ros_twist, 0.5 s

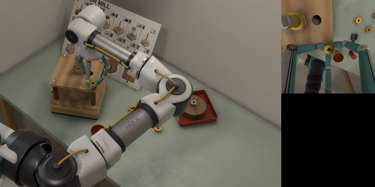R 521 27 192, 0 0 -100, -20 -98 0, 22, tips 0 -15 198, 16 9 199, -16 10 199. Camera -316 -581 1272, 61 29 -74, 50 -86 7

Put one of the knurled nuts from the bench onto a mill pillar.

twist: {linear: {x: 0.001, y: 0.001, z: -0.021}, angular: {x: 0.00, y: 0.00, z: 0.00}}
gripper: {position: 0.007}
thumb: {thumb_x: 0.000, thumb_y: 0.000, thumb_z: 0.000}
index: {index_x: -0.002, index_y: 0.003, index_z: 0.000}
middle: {middle_x: -0.002, middle_y: -0.001, middle_z: 0.002}
